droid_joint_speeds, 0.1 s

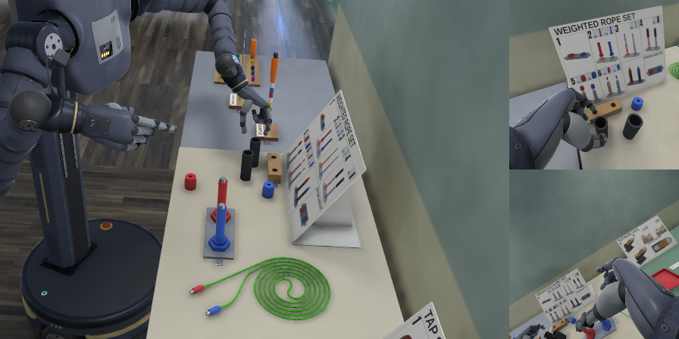R joints 10 49 40 113 -84 81 -131, 456 -378 453, 25 89 -39, 97 -25 5, 71, tips 15 -12 123, 15 105 124, 6 43 74, -10 41 66, -22 39 60. L joints 59 65 -90 122 19 -49 112, 499 200 124, 16 -45 -88, -95 -33 0, 32, tips 15 -14 125, 16 -79 125, 6 -43 74, -10 -40 66, -22 -39 60. Torso joints 724. Base. Camera 930 -1209 1024, -23 78 -58, 93 34 9

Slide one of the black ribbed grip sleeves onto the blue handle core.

[0.00, 0.00, 0.01, 0.01, 0.00, 0.00, 0.01, 0.26, 0.000, 0.000, 0.000, 0.000, 0.000, 0.000, 0.000, 0.000, 0.000, 0.000, 0.000, 0.000, 0.000, 0.000, 0.000, -0.02, 0.08, 0.00, 0.02, -0.01, 0.07, -0.01, 0.67, 0.000, 0.000, 0.000, 0.000, 0.000, 0.000, 0.000, 0.000, 0.000, 0.000, 0.000, 0.000, 0.000, 0.000, 0.000, 0.000, 0.000, 0.000, 0.00]
